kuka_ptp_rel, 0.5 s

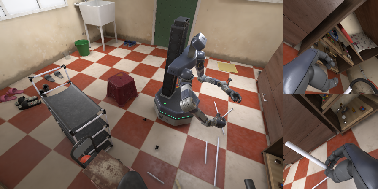R joints 64 90 -137 92 47 29 123, 491 -179 365, 4 97 -26, 95 -12 -29, 7, tips 15 33 125, 24 55 126, 7 55 125, -10 42 56, -22 42 51. L joints 50 32 -78 105 39 -25 88, 538 -13 491, 22 -97 -5, -97 -23 11, 31, tips 15 -23 124, 24 -70 126, 7 -70 125, -10 -40 66, -22 -39 59. Torso joints 23. Base. Camera 286 -1272 1392, -39 63 -67, 85 53 1

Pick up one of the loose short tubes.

R: PTP_REL {A1 -13.52, A2 -6.55, A3 8.38, A4 -10.84, A5 -0.46, A6 10.16, A7 4.66}
R: GRIP(0.0)
L: GRIP(31.6)
